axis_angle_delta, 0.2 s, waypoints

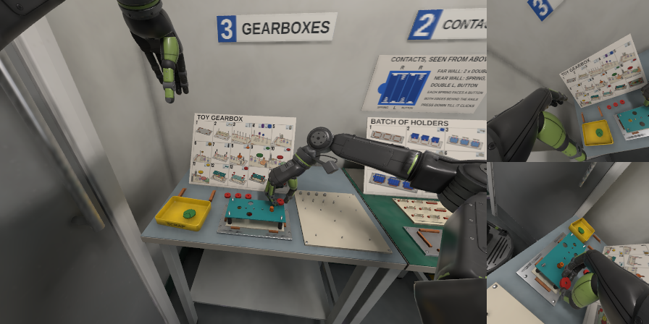R 440 -329 59, -3 -2 -100, 38 93 -3, 17, tips 14 29 124, 23 61 124, 6 61 125, -10 40 60, -21 40 54. L 523 -82 391, -1 0 -100, -94 34 1, 96, tips 15 12 123, 21 -106 124, 4 -106 125, -13 -107 121, -28 -104 102. Base. Camera 104 -41 446, 79 -37 -50, -42 -91 0

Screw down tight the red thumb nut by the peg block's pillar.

right position: 0.0 0.1 -0.3; rotation: -0.02 -0.02 -1.00 41.6; gripper: 0.3; thumb: 0.3 1.5 -0.4; index: -0.1 -0.4 -0.1; middle: 0.0 -0.8 -0.3; ring: 0.0 0.1 -0.3; little: 0.0 0.1 -0.2
left position: 0.0 0.0 0.0; thumb: 0.0 -0.1 0.0; index: 0.0 0.0 0.0; middle: 0.0 0.0 0.0; ring: 0.0 0.1 0.0; little: 0.0 0.1 0.0
base: 0.0 0.0 0.0
